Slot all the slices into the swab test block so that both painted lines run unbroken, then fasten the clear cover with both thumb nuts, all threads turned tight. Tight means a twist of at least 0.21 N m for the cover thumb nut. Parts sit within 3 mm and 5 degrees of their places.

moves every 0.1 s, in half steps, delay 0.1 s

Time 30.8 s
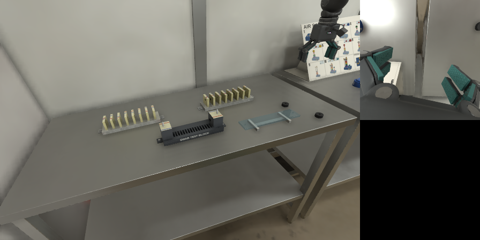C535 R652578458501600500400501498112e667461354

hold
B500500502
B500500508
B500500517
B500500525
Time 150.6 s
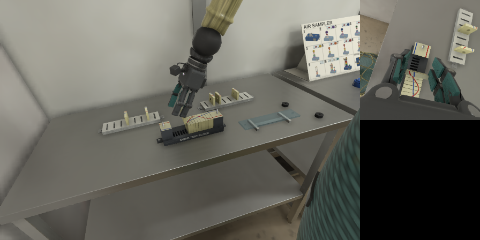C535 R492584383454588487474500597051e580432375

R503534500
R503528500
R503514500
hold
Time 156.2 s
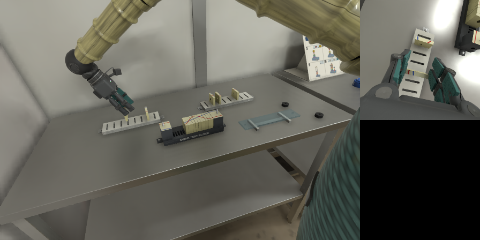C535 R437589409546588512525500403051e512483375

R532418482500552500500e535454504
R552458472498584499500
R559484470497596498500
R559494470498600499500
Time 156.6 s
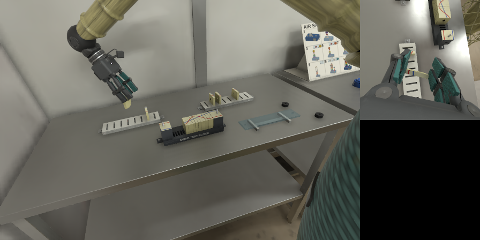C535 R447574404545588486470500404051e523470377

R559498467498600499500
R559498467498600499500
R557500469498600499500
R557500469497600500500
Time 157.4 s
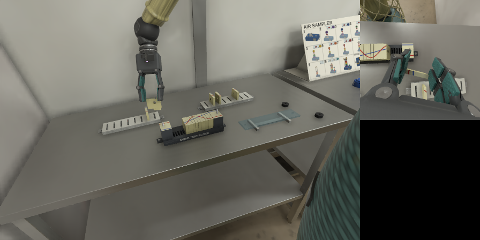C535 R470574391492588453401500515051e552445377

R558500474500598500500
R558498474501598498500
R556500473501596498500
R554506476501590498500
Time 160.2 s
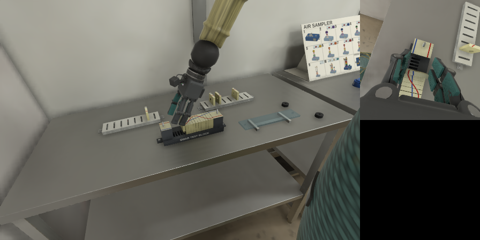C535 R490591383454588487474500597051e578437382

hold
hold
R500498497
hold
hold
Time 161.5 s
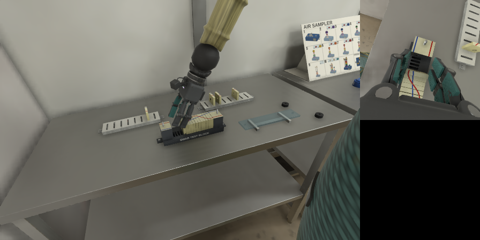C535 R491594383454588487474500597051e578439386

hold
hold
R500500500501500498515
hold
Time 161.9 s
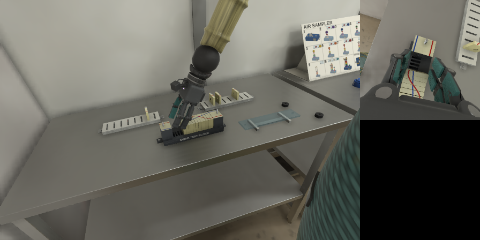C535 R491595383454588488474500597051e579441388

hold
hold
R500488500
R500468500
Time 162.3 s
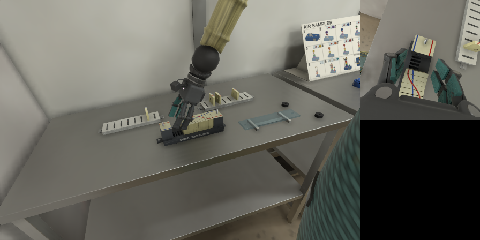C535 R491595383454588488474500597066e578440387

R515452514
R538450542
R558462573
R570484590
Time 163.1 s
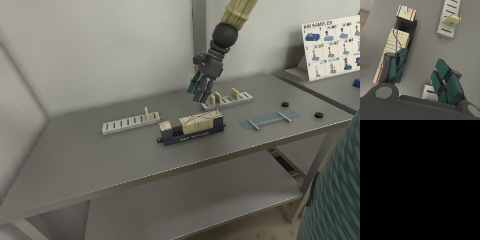C535 R515584413454588487474500597066e595432381

R576504594e532512525
R574504593e530514526
R562520576e525522537
R540550549e515536552
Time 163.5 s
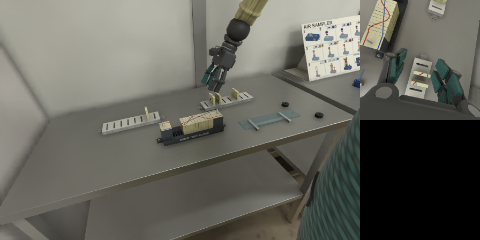C535 R529585431454588487474500597066e601435385

R519562528e508542555
R505554509e505534542
R501532498e500522526
R500512497e500508510
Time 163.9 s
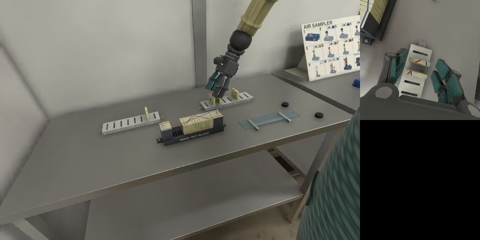C535 R533596436454588487474501597066e603443396

Re499502502
hold
hold
R501498498502500501460
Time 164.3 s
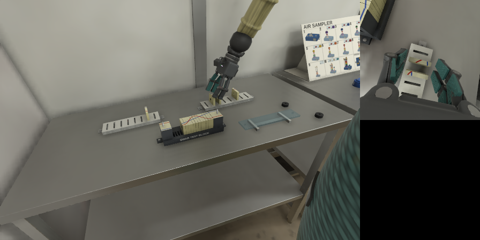C535 R533597436454588488474500597066e603444397

R501498498502500501460
R500500500500500500460
R500500500500500500490
R498488499500500500490
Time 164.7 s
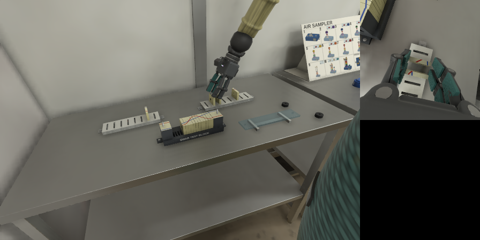C535 R533597436454588488474500597051e604444397

R498466499500500500490
R498434496
R493404489
R475404468
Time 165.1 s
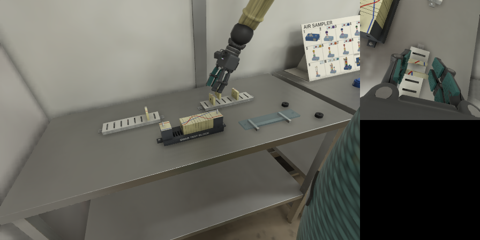C535 R532584435453588488474499597051e603435387

R448434437
R427470415
R419490409
R418498406
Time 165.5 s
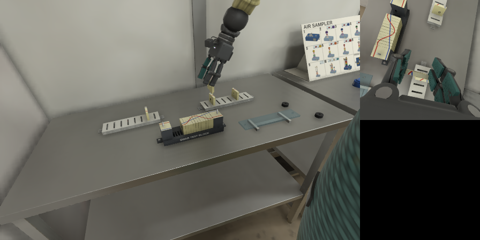C535 R518574419454588488474499597051e595427373

R421500403
R419500402
R418500403
R418500406
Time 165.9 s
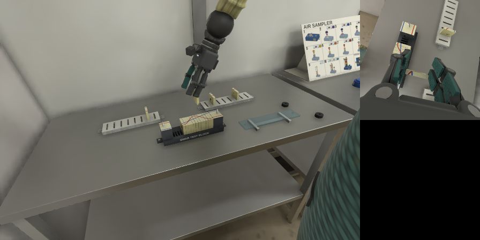C535 R501574398454588489474499597051e585425365

R421504406
R436516425
R465534460
R487534487497500500500
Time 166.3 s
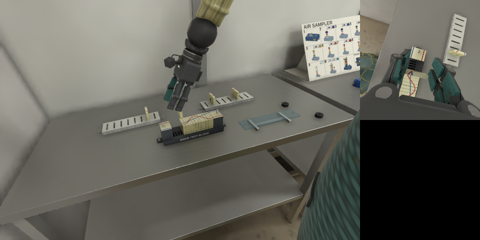C535 R487578382454588489474499597051e576427363

R498516499
hold
hold
hold
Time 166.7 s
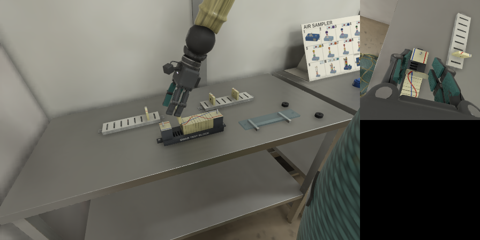C535 R487580382454588488474500597051e575428366

R499514502
R500526500
R501534498
R503538500
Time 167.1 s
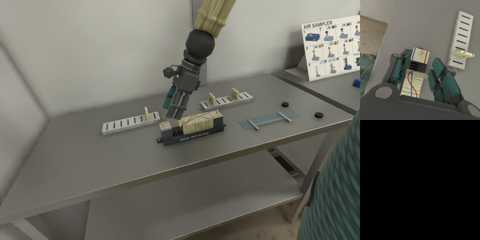C535 R487584382454588488474500597051e574430369

R503534500
R502526501
R501514498
hold
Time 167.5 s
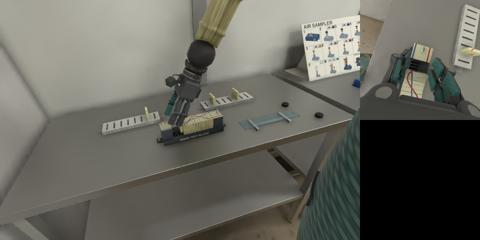C535 R488591382454588488474500597051e575437380

hold
R500500500
hold
R500502500
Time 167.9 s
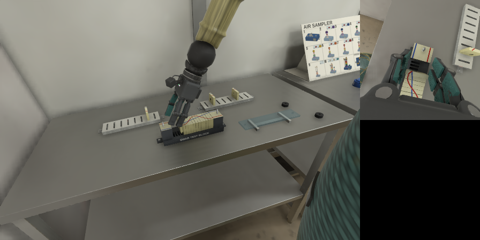C535 R488591382454588488474500597051e575437380

R502504501
R502508501
R500514500
R500518500
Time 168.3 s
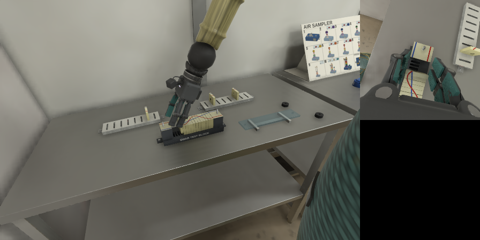C535 R488593382454588488474500597051e575438383

R500516500
R500510500
hold
hold
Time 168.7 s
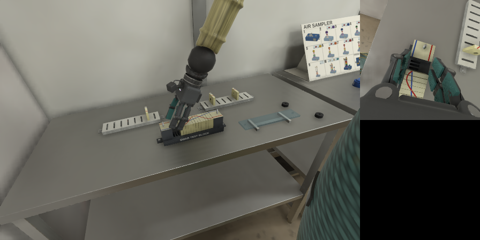C535 R488595382454588488474500597051e575440386

R500502500500500500515
hold
hold
hold
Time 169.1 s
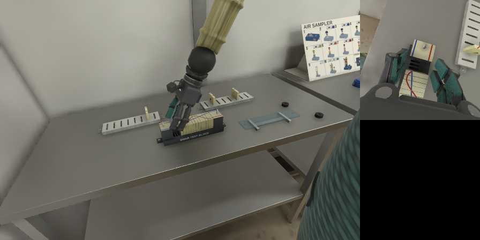C535 R488596382454588488474500597066e575441386

R498486499
R500462500500498500500
R517450511500478500500
R544448532502446501500
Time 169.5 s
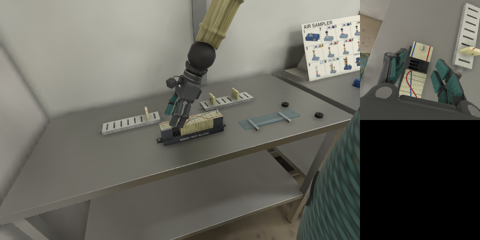C535 R489589383455588485468500595066e576435378

R565464553500420500500
R579486564498406499500
R581500565498400499500
R582502564501400498500
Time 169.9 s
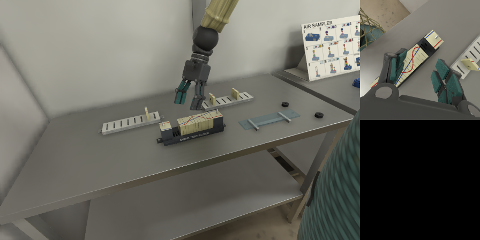C535 R505584396473588460416499554066e580436382

R584500565501400498500
R584500565501400498500
R584502568501400498500
R584502568501400498500
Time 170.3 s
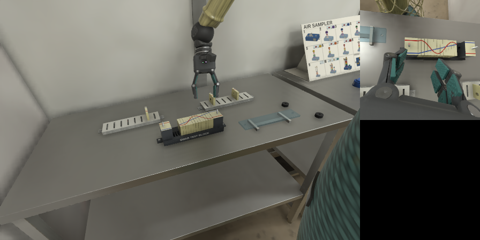C535 R521584409503588453400499491066e582440389

R582500567501398498500
R582500567501398498500
R581502568502400497500e514504508
R581502568502400497500e525498504
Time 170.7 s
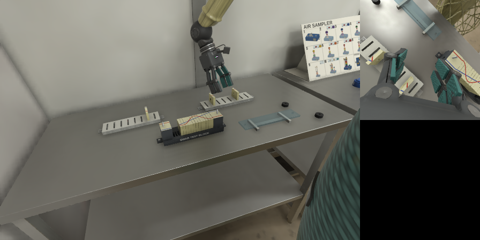C535 R542584426538588472441499419066e586444394

R581502568501398498500e534490499
R580500570501398498500e545484494
R569516558501414498500e538492499
R547544541503438500500e514508511
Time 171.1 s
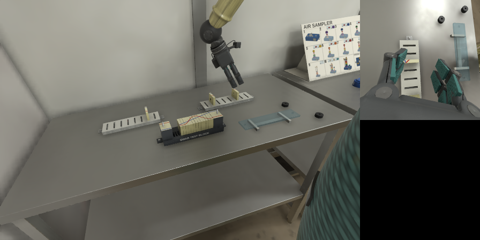C535 R559586440547588503509499400066e595442395

R526560525503462500500e491520521
R510556510e478522521
R500538500
R500516497
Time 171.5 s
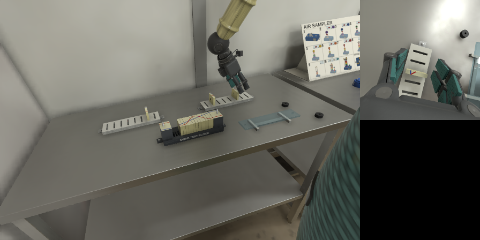C535 R562597443546588512525500403066e592446399

hold
hold
hold
R498500499500498500460
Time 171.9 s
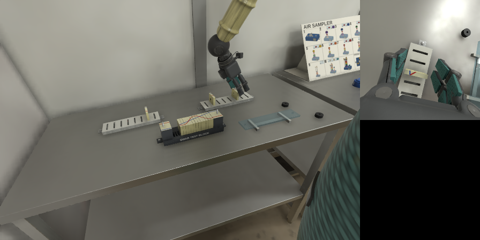C535 R562597443546588512525500403066e592446399

R498500499500498500460
R500498500500500500460
R500498500500500500460
R500500500500500500490
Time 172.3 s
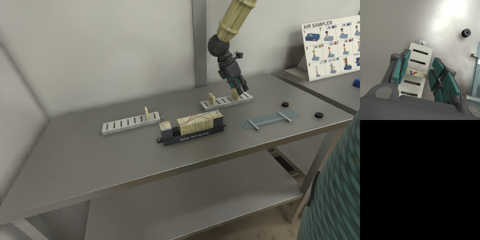C535 R562597443546588512526500403051e592446399

R498500499500500500490
R498486499500500500490
R501464498
R498432496500504500500e535470471
R490398490500512500500e543460458
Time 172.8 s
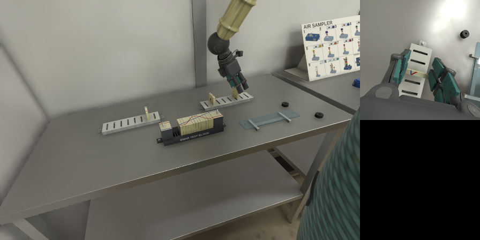C535 R562594443546588512526500404051e594444397

R470402474500536500500e516466459
R444438449498568499500e470486477
R422474434498590496500e439504493
R414494431497598498500
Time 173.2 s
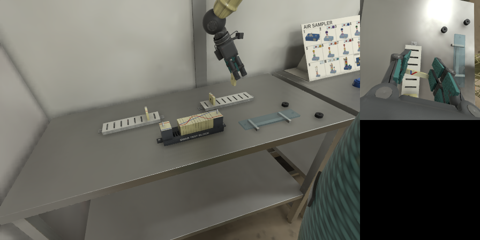C535 R553575435547588496489501401051e593438389

R416498429497600500500
R416498429499602502500
R414500428499602502500e475500493
R413502430499600502500e487494487
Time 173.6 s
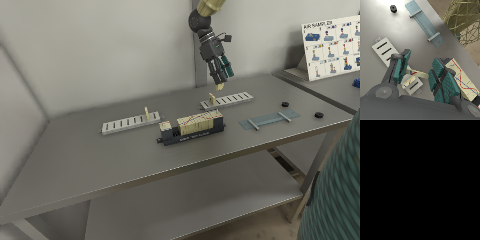C535 R535574420531588465424501435051e583438386

R413500433499600502500
R413498433499602502500
R412498431499602502500
R413500433499602502500
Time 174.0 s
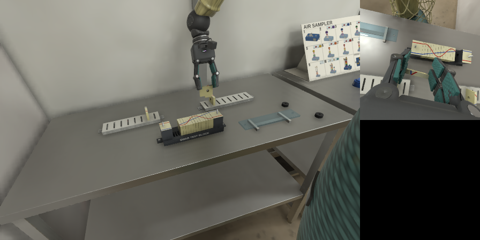C535 R516574405498588453400501505051e579434379

R415500434499602502500
R415500434500600503500
R416500435502600501500
R418504436500600500500
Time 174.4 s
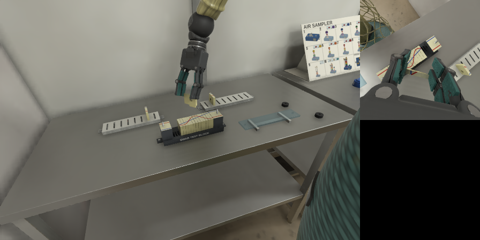C535 R497574391466588467431500572051e575427364

R435516447499580502500
R465536470500546503500
R489538491500520500500
R500522500498508499500
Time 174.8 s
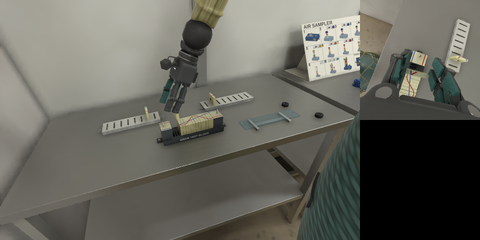C535 R485579381454588487473500596051e571428361

R498504496
hold
hold
hold
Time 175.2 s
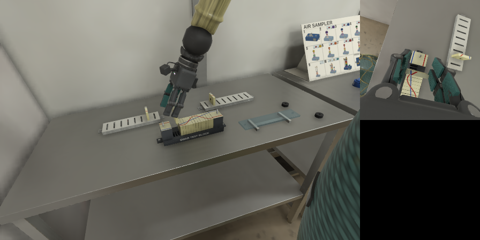C535 R485581381454588488474500597051e570428362

hold
R500500500
R500502500502500501500
hold
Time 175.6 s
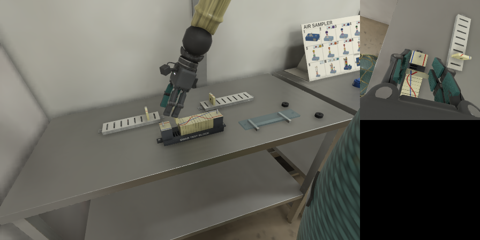C535 R485581381454588488474500597051e571428363

hold
hold
R498510499
R500524500
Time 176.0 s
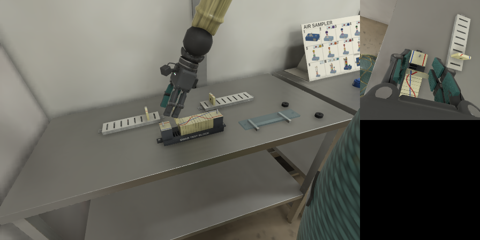C535 R485581381454588488474499597051e571429365

R503534502
R503536502
R501534498
R501526498
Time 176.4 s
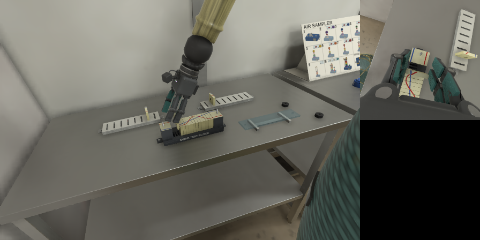C535 R485588382454588488474500597051e571433373

R503514500
hold
hold
hold
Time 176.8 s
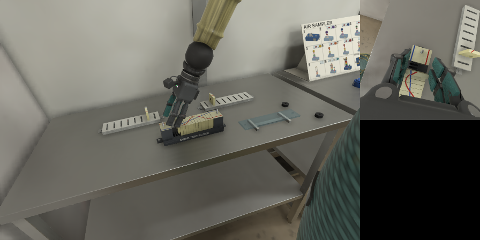C535 R486592382454588488474500597051e572437379

R498500499
hold
hold
R500498497
hold
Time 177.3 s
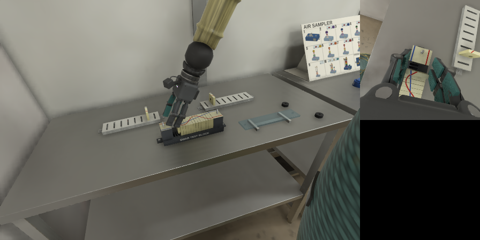C535 R486592382454588488474500597051e572436379

hold
hold
R500502500
R500504500
R500508500
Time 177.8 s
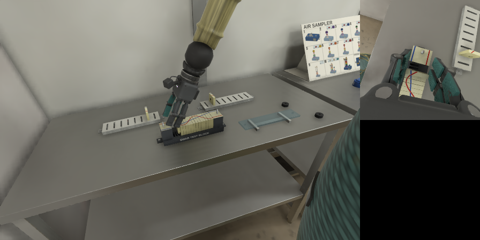C535 R486592382454588488474500597051e572437379

R500512500
R500516500
R500514500
R500508500
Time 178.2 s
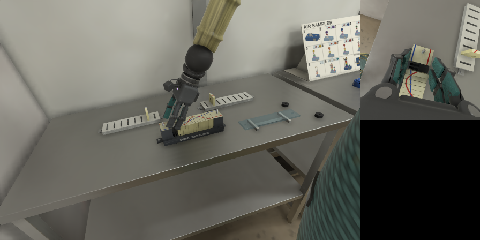C535 R486595382454588488474500597051e572440384

hold
hold
R498500499500500500515
hold
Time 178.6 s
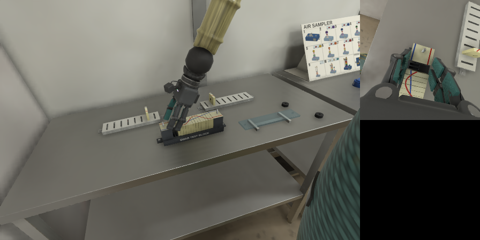C535 R486595382454588488474500597051e573440385

hold
hold
R501496498
R501476498500498500500
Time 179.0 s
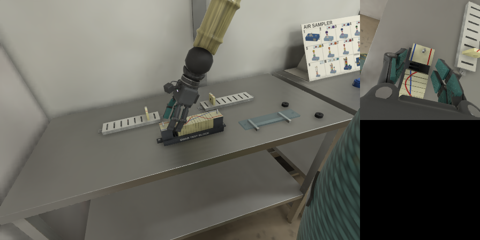C535 R486596382454588488474500597066e572440384

R503456502500492500500
R516448518500464500500
R533454536500432500500
R546476551500412500500
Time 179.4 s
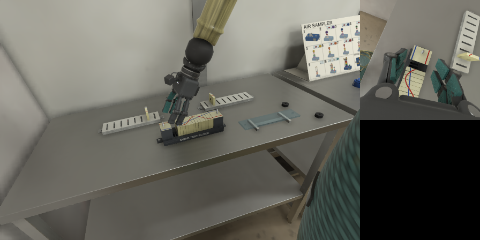C535 R488586384457588480456499590066e571432371

R553494559500404500500
R554502557498402499500
R552502553500402497500
R551502555501400498500
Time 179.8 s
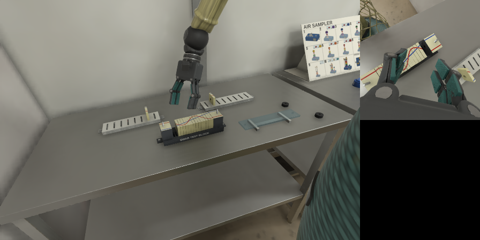C535 R498584395477588458412499547066e571437378

R551502558501400498500
R553504559501402498500
R554502557501402498500
R554500557501402498500
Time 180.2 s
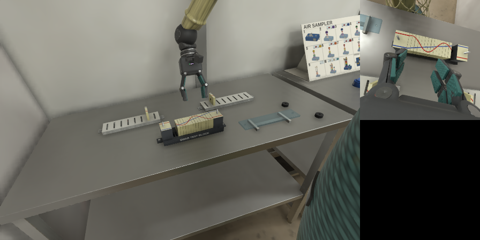C535 R510584408512588454403499474066e568443386

R551502558501400498500
R550502559501400498500
R549502561501402498500
R550500559501402498500e520492500
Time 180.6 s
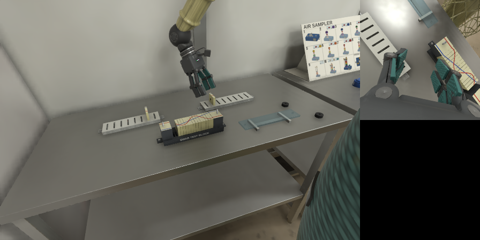C535 R522584422542588478454500411066e568446389

R549504558501404498500
R539526548500420500500
R526550535500440500500
R514556518503466500500
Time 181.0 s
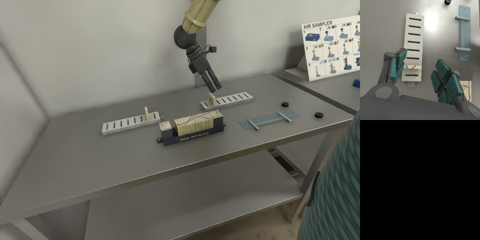C535 R532588434547588507516499401066e571446391

R505548504
R500528497
hold
hold
